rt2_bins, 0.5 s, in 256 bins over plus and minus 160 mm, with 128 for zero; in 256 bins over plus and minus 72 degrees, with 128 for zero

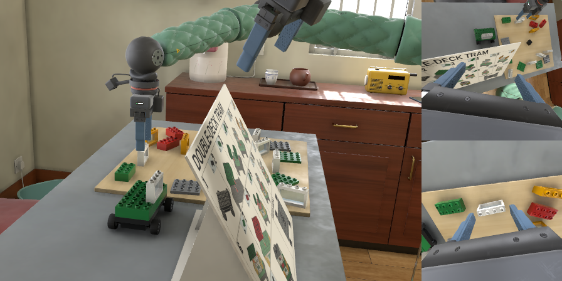R 952 -141 66, 0 0 -100, -22 -98 0, 77. L 789 306 349, 26 -43 -87, -67 -73 16, 110. Base. Camera 996 1032 440, -17 -94 -30, -99 16 5

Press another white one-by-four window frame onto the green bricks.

0 128 127 111 128 128 128 77 128 128 128 128 128 128 0 128 128 128
